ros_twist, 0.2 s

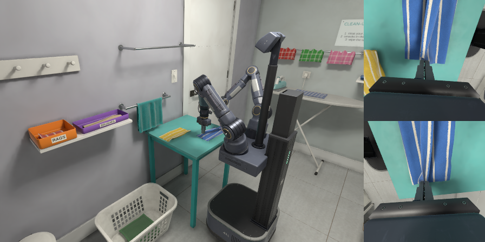R 380 -187 52, -1 0 -100, 100 -5 -1, 2. L 409 37 58, 0 1 -100, -100 5 0, 2. Base. Camera -467 1231 796, 62 -67 -40, -73 -68 1

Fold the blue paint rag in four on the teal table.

right_twist: {linear: {x: 0.079, y: -0.002, z: -0.051}, angular: {x: 0.00, y: 0.00, z: 0.00}}
right_gripper: {position: 0.003}
left_twist: {linear: {x: 0.074, y: -0.005, z: -0.059}, angular: {x: 0.00, y: 0.00, z: 0.00}}
left_gripper: {position: 0.002}
cmd_vel: {linear: {x: 0.000, y: 0.000}, angular: {z: 0.00}}
